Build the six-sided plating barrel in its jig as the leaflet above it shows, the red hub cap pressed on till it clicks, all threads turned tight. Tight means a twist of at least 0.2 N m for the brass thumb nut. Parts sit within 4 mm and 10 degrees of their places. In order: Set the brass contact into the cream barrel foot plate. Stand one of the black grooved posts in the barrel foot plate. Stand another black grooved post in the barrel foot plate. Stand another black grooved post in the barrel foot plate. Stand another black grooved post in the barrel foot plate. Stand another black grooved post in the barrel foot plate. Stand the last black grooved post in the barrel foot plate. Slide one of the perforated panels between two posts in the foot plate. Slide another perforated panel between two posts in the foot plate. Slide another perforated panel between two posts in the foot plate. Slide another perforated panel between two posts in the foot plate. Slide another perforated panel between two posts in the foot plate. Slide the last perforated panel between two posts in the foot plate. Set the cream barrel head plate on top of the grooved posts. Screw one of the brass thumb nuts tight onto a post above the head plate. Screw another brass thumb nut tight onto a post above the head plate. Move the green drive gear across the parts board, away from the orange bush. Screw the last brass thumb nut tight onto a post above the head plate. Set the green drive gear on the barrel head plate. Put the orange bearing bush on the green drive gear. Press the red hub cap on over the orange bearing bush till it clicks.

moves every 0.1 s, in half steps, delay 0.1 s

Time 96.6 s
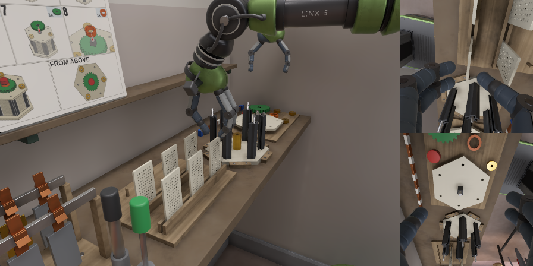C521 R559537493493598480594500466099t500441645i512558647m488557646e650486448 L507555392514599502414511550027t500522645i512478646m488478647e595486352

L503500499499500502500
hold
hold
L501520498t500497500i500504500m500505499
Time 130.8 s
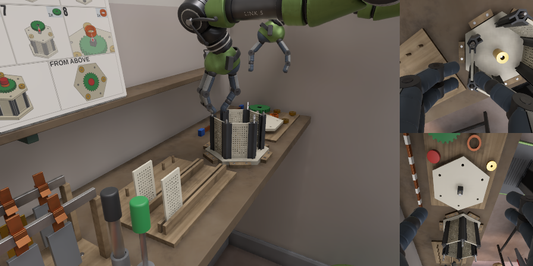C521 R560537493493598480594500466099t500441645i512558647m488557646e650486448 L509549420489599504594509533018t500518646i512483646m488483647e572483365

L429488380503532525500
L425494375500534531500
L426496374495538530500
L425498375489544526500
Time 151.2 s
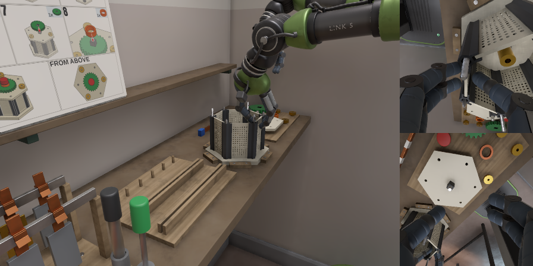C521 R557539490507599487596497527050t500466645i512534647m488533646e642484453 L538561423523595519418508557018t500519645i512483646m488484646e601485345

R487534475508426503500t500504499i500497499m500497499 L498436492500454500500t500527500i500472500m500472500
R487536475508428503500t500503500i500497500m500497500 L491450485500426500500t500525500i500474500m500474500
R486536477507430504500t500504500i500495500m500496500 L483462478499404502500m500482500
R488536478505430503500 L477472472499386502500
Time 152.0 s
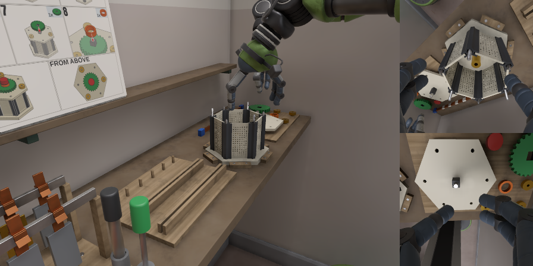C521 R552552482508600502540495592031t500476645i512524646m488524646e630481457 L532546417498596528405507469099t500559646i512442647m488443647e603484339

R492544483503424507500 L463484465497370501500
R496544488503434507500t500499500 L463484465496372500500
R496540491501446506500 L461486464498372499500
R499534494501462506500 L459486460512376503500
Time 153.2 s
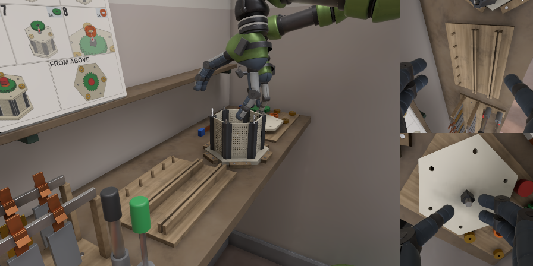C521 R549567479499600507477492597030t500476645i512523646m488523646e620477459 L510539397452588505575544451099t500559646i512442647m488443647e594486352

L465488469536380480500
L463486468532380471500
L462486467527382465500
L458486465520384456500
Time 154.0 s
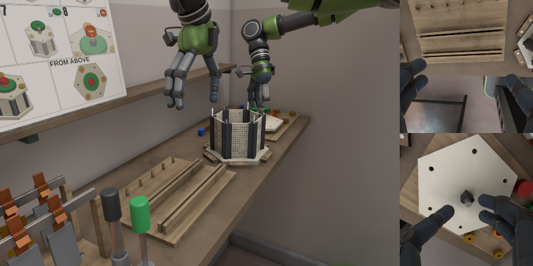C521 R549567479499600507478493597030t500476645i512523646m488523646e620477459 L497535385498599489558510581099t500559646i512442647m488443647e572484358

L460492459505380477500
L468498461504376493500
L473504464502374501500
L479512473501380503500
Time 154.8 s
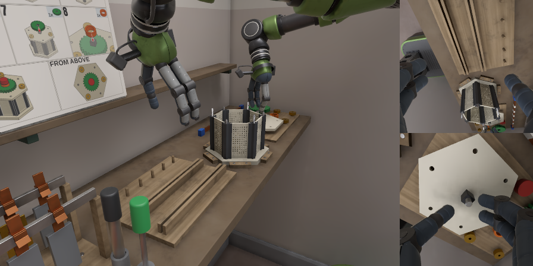C521 R549567479499600507478492597030t500476645i512523646m488523646e620477459 L485537375516598515433500574099t500559646i512442647m488443647e575485353

hold
R503498499
hold
hold
hold
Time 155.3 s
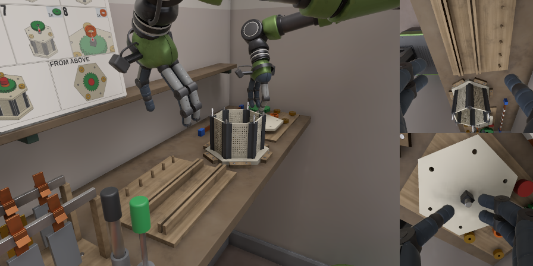C521 R549567479499600507478492597030t500476645i512523646m488523646e620477459 L485538374515598515428500569099t500559646i512442647m488443647e576485353

R503500502 L504498500
hold
hold
R503498499
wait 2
R501524498501502503500t500507500i500494500m500494500
R501548498t500504500i500498500m500498500
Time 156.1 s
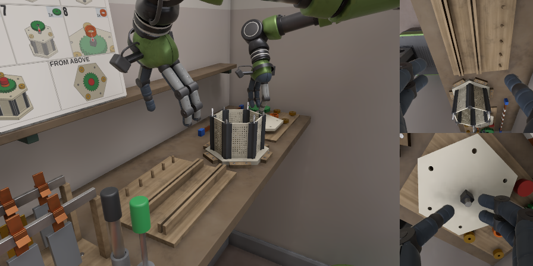C521 R549567479499600507478492597030t500476645i512523646m488523646e620477459 L485538374515598515428500570099t500559646i512442647m488443647e576485353

R501554498t500504499i500497500m500497500
R501542498t500503500i500497500m500498500
R503522499t500504500i500495500m500496500
R503508499i500495500m500496500
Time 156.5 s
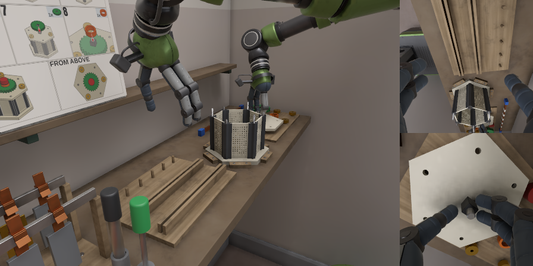C521 R549575479498600508478492597021t500481645i512519646m488519646e616475461 L485538374515598515428500570099t500559646i512442647m488443647e576485353

Rt500504500i500495500m500496500
Rt500503500i500496500m500496500
Rt500501500i500499500m500499500
Rt500504498i500497499m500497499
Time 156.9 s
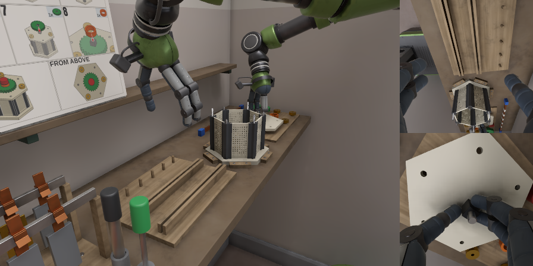C521 R549576479498600508478492597012t500485645i512514647m488516647e615474461 L485538374515598515428500570099t500559646i512442647m488443647e576485353

Rt500507497i500495498m500495498
hold
Rt500507498i500494498m500494498
R503494499
R503472499500502500500m500494498
R503444499t500507497m500493498
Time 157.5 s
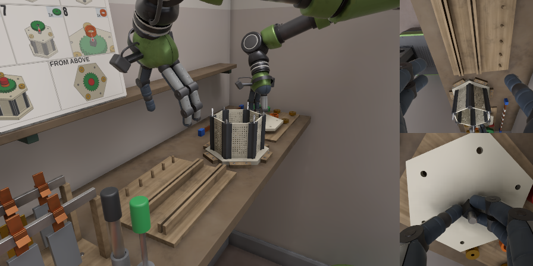C521 R549576478498600508479492597009t500487645i512513646m488515646e616475461 L485538374515598515428500570099t500559646i512442647m488443647e576485353

R499408497500508500500
R497378489500510500500t500508497i500494498
R487364471500510500500i500493497m500492497
R478368449t500509496
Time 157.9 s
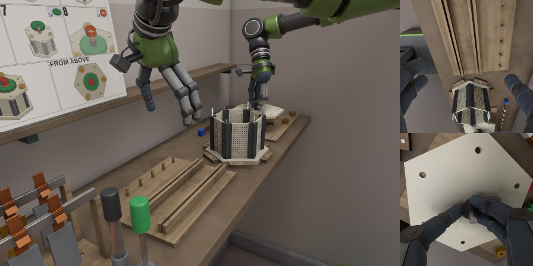C521 R549563478498600508482492598009t500487645i512513646m488515646e622478458 L485538374515598515428500570099t500559646i512442647m488443647e576485353

R463388420500500500500i500492497m500491497 L503500499
R451410397500494500500
R442430381500490500500
R440444373498486499500 L503498499
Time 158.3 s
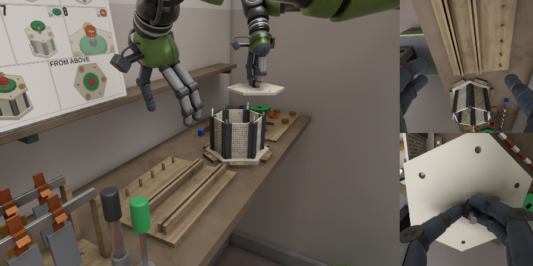C521 R542541463498600508482491598008t500488644i512512646m488514646e622479452 L485538374515598515428500570099t500559646i512442647m488443647e576485353

R439458370498486499500
R439472370498488499500
R447508385500496500500
R456542404499502502500
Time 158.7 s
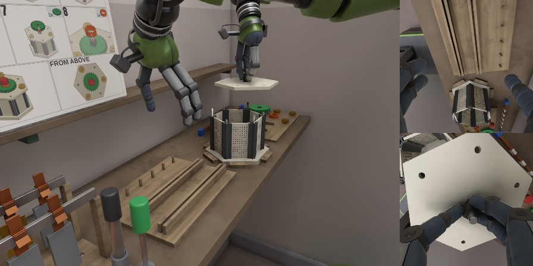C521 R532535444498600508475492597008t500488644i512512646m488514646e615476447 L485538374515598515428500570099t500559646i512442647m488443647e577485353

R474562439499504502500
R489558472499504502500
R499538494
R503518502499502502500
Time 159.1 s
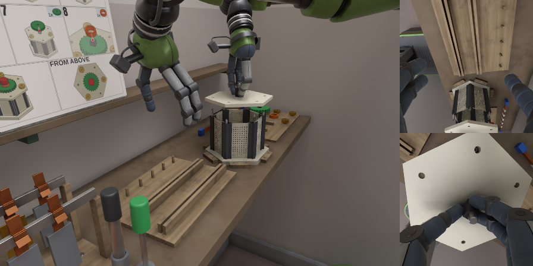C521 R526543431499600508477492597008t500488644i512512646m488514646e609473443 L485538374515598515428500570099t500559646i512442647m488443647e577485353

hold
hold
hold
R502502497503506499500
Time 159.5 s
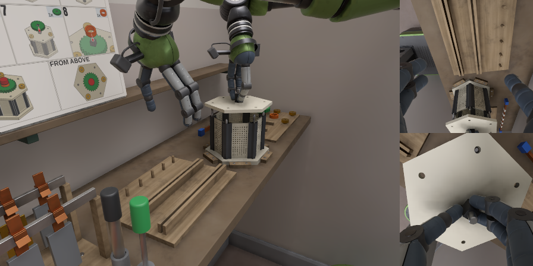C521 R526546431498600508477492597008t500488644i512512646m488514646e608473443 L486538374515598515428500570099t500559646i512442647m488443647e577485353

R502506497506510499500
R502506497506508499500
R503506499
R502508501
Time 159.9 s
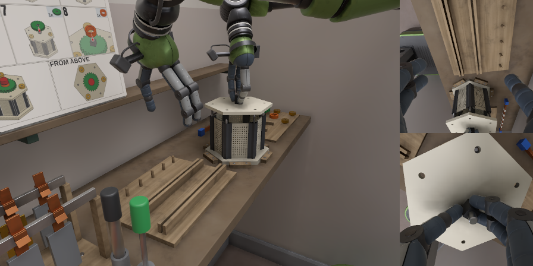C521 R526547430499599510481490598008t500488644i512512646m488514646e608473442 L485538374515598515428500570099t500559646i512442647m488443647e577485353

R503510502
R503508502
hold
hold
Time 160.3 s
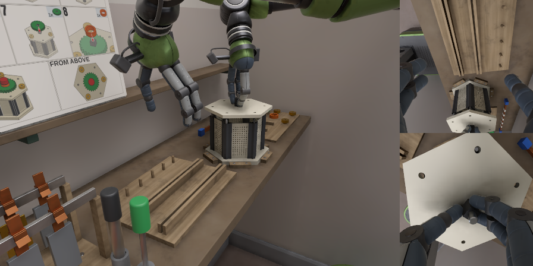C521 R526549430499599511482490598008t500488644i512512646m488514646e608472442 L485538374515598515428500570099t500559646i512442647m488443647e577485353

hold
R503508499503502499500
R501520498
R501524498
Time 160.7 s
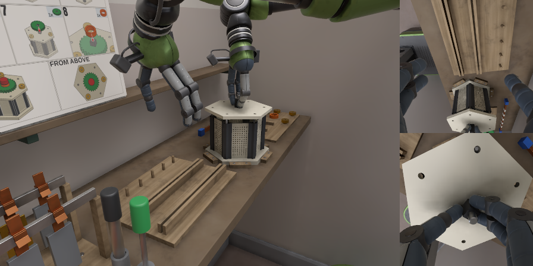C521 R526550430500599511482489598008t500488644i512512646m488514646e608472442 L485538374515598515428500570099t500559646i512442647m488443647e577485353

R502518501
R502508501500500500500
hold
hold
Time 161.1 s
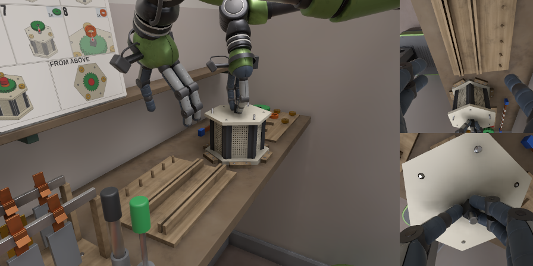C521 R525553430500599512482488598008t500488644i512512646m488514646e606471442 L485538374515598515428500570099t500559646i512442647m488443647e577485353

Rt500508497i500493498m500490496
hold
R504500500t500506498i500495498m500493497
Rt500502499i500498499m500498499
R504502500t500499500i500501500m500501500
R504500500t500498500i500502500m500502500
Rt500497500i500503500m500503500
R503496499t500496500i500504500m500504500
R503492499t500488500i500513500m500511500
R503470499i500511500m500509500
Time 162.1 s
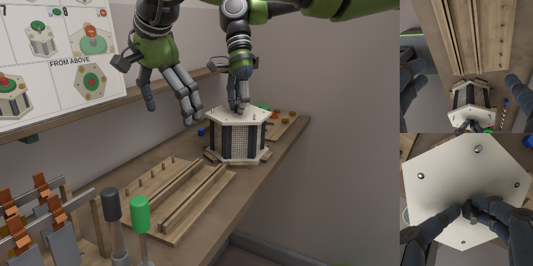C521 R526553430500599512482488598021t500481645i512518646m488520646e606471442 L485538374515598515428500570099t500559646i512442647m488443647e577485353

R503450502500498500500m500506500
R509434508500490500500t500497501i500503500
R520436522498480499500
R544462551498466499500
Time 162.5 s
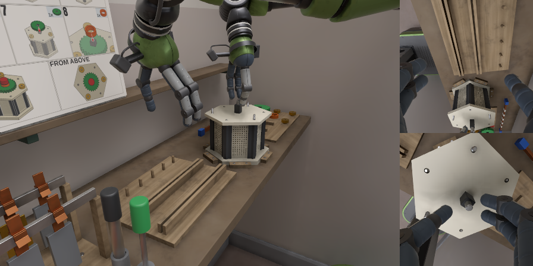C521 R527544431500599512477489597036t500473645i512526646m488526647e609473442 L485538374515598515428500570099t500559646i512442647m488443647e577485353

R570492581497454498500
R588518602498450496500
R595532609498452499500
R598538611501458506500
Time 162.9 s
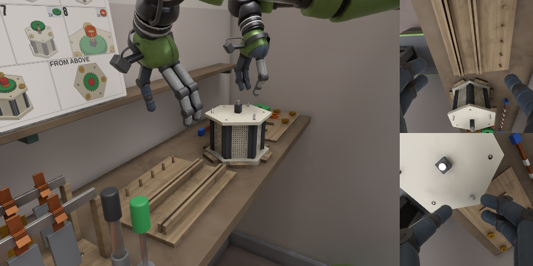C521 R539544447497600509451491587036t500473646i512526646m488526647e618478447 L485538374515598515428500570099t500559646i512442647m488443647e577485353

R599540609506462513500
R599540609508466517500t500499500
R599542609512464515500
R598542611513464510500
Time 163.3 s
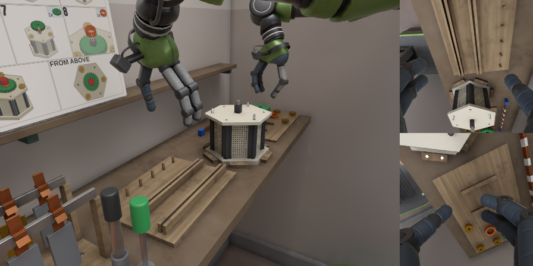C521 R554551464488599510436484576036t500473646i512526646m488526647e631482449 L485538374515598515428500570099t500559646i512442647m488443647e577485353

R597542610512462503500
R594542610510462495500
R593542612507462488500
R593544612503464480500
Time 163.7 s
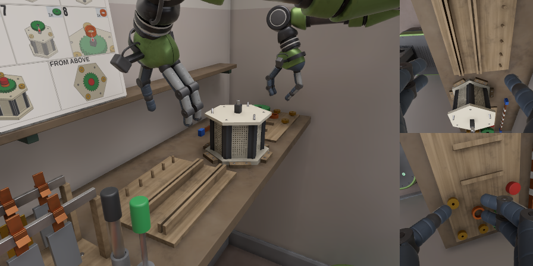C521 R572559486484598512419480556036t500472646i512526646m488526647e642485450 L486538374515598515428500570099t500559646i512442647m488443647e576485353

R591548608497464475500
R580556599493464474500
R566564583493464477500
R544562554495472485500
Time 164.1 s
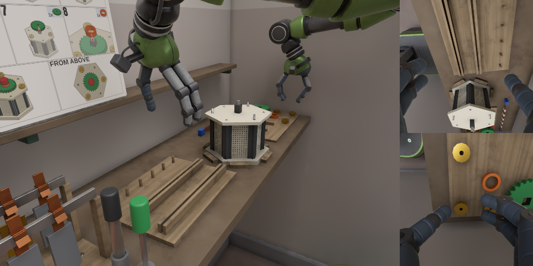C521 R585567501494600507409492540036t500472646i512526646m488526647e640484455 L485538374515598515428500570099t500559646i512442647m488443647e576485353

R524554526500480493500
R508534510
hold
R500502500
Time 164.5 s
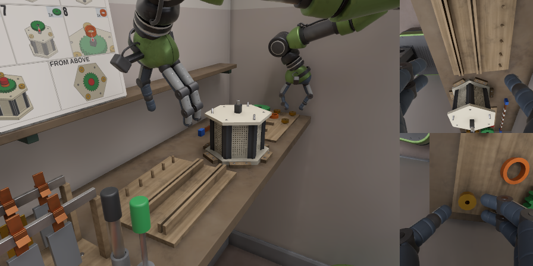C521 R590576506499600505404497529036t500472646i512526646m488526647e635482460 L485538375515598515428500570099t500559646i512442647m488443647e577485353

hold
hold
hold
hold
R501514498t500506500i500495500m500495500
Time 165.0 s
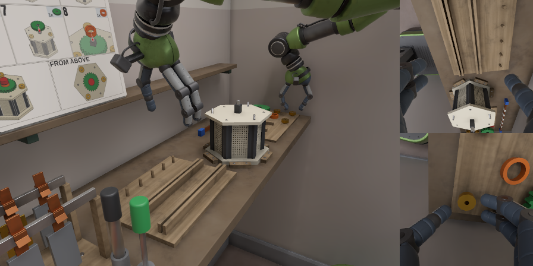C521 R589576506499600506404497529036t500472646i512526646m488526647e635482460 L486538374515598515428500570099t500559646i512442647m488443647e577485353

R502526497
R502530497t500506500m500495500
R501522498t500506500i500495500m500495500
R501512498t500506500i500496500m500495500
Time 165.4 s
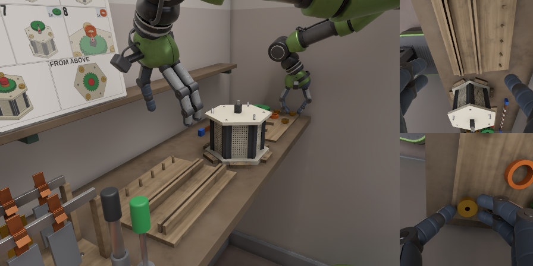C521 R589580506499600506404497529026t500478646i512522646m488521647e633481461 L486538374515598515428500570099t500559646i512442647m488443647e577485353

Rt500506500i500496500m500495500
R503500499500500500500t500501500i500495500m500498500
R503500499i500499500m500500499
Rt500505498i500498499m500497499
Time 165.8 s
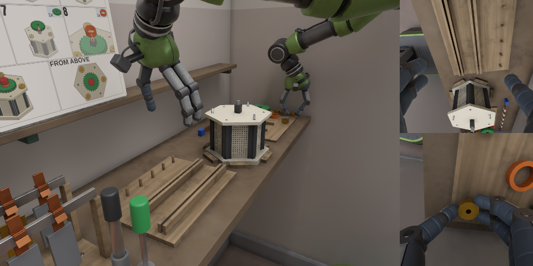C521 R589581506499600506404497529019t500482646i512518647m488519647e632481462 L486538374515598515428500570099t500559646i512442647m488443647e577485353

R500496500t500509497i500497499m500494499
R499480497500492500500m500494499
R495458490500480500500t500507498i500496499
R480444464500448500500t500506498
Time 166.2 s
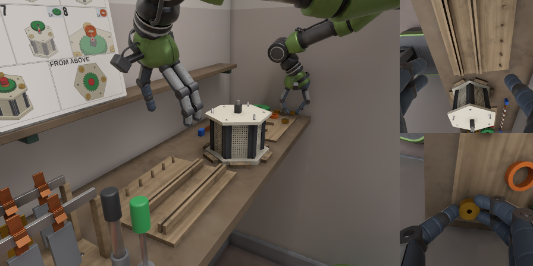C521 R589578506499600506403497525017t500484645i512518647m488519647e633481460 L485538375515598515428500570099t500559646i512442647m488443647e577485353

R463438435500416500500i500495498m500493498
R448442409500392500500
R441448397500382500500t500507497i500494498m500492497
R436454392500378500500t500508497i500494498
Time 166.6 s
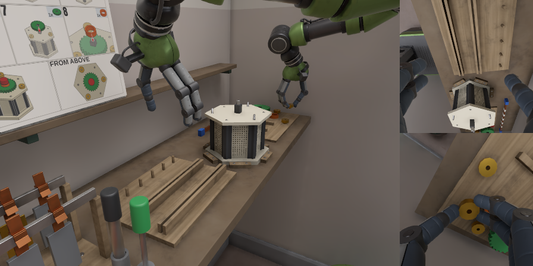C521 R581568492496600504405497469017t500484645i512518646m488518647e641485450 L486538374515598515428500570099t500559646i512442647m488443647e577485353

R434458391500376500500m500492497
R432458389500376500500
R432458389499378502500
R433458388499378502500
